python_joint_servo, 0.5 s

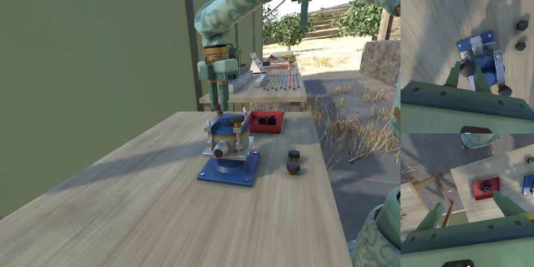R joints 134 53 -97 112 -107 128 -165, 399 -244 369, 0 0 -100, 0 100 0, 110. L joints 108 21 -111 65 -102 94 -107, 600 167 165, 0 0 -100, -88 48 0, 29. Torso joints 321. Base. Camera 401 707 309, 42 -84 -36, -91 -41 -11
right.servo_j([2.334, 0.927, -1.686, 1.953, -1.875, 2.241, -2.885])
right.gripper.move(0.110)
left.servo_j([1.883, 0.372, -1.943, 1.138, -1.778, 1.637, -1.860])
left.gripper.move(0.029)
torso.move(0.321)
base.move(0.000, 0.000, 0.000)

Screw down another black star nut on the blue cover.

left.servo_j([1.899, 0.369, -1.974, 1.144, -1.745, 1.615, -2.601])
left.gripper.move(0.041)
